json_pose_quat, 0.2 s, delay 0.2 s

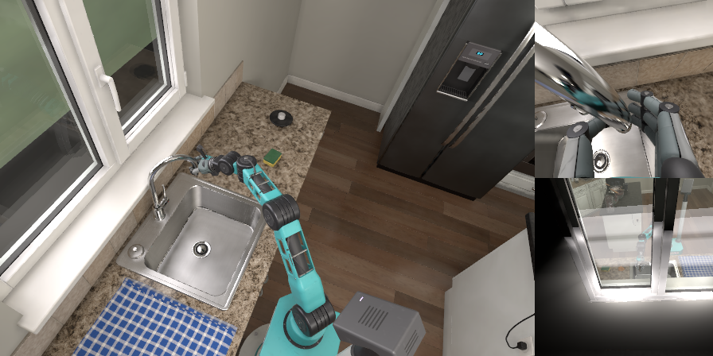R 673 -356 245, 78 -11 -62, -14 -99 -1, 11, tips 0 -14 120, 19 12 122, 0 12 122, -19 14 122. Camera 182 428 1364, 13 -60 -79, -93 -35 12
{"arm": {"position": [0.673, -0.356, 0.245], "rotation": [0.028, 0.897, -0.066, 0.437], "gripper": 0.011, "thumb": [0.000, -0.014, 0.120], "index": [0.019, 0.012, 0.122], "middle": [0.000, 0.012, 0.122], "ring": [-0.019, 0.014, 0.122]}}

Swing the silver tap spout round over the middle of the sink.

{"arm": {"position": [0.629, -0.309, 0.246], "rotation": [0.033, 0.895, -0.076, 0.438], "gripper": 0.006, "thumb": [0.000, -0.010, 0.120], "index": [0.019, 0.011, 0.122], "middle": [0.000, 0.011, 0.122], "ring": [-0.019, 0.011, 0.122]}}
